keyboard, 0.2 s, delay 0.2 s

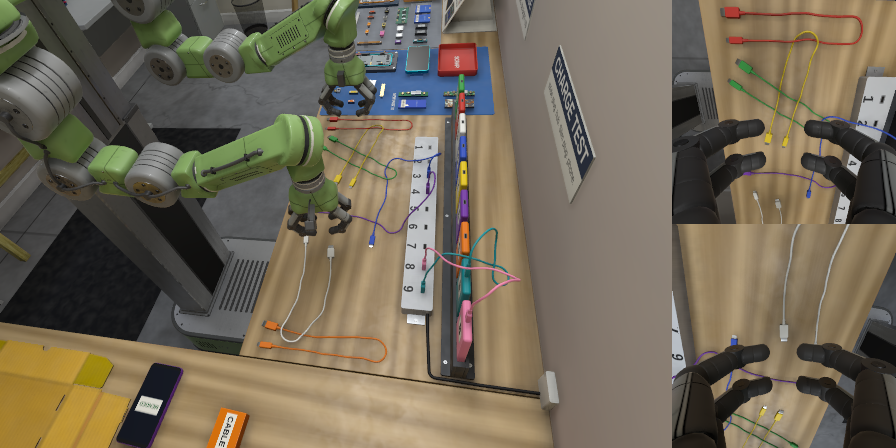R -117 647 501, 1 100 6, -100 1 -1, 24, tips 18 -20 131, 18 20 130, -18 20 130, -18 -20 130. L -47 598 823, 0 100 1, 98 0 -19, 36, tips 19 26 131, 18 -26 131, -18 -26 131, -18 26 131. Base. Camera 756, -11 78 61, 99 14 0

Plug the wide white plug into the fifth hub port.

R> d1 f31 s3 L> s1
